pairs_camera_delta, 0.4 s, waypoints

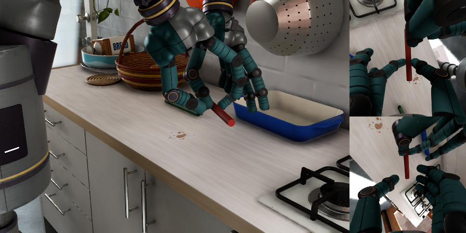R 92 -54 1027, 50 70 51, 82 -57 -2, 56, tips 0 -44 232, 37 41 234, 0 41 234, -37 41 234. L 111 -44 1139, -3 99 -10, -96 -5 -26, 13, tips 0 25 232, 37 -122 234, 0 -16 234, -37 -122 233. Camera 501, 0 -94 -35

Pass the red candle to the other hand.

R: position x=+14 y=+8 z=+23 rotation rx=-3.3 ry=-0.7 rz=-0.7 grip=-1 thumb thumb_x=+0 thumb_y=+0 thumb_z=+0 index index_x=+0 index_y=+0 index_z=+1 middle middle_x=+0 middle_y=+0 middle_z=+0 ring ring_x=+0 ring_y=+0 ring_z=+1 | L: position x=+0 y=-1 z=+0 rotation rx=-0.3 ry=+0.0 rz=-0.2 grip=-13 thumb thumb_x=+0 thumb_y=-9 thumb_z=-3 index index_x=+0 index_y=-2 index_z=-1 middle middle_x=+0 middle_y=+15 middle_z=-7 ring ring_x=+0 ring_y=+0 ring_z=+0
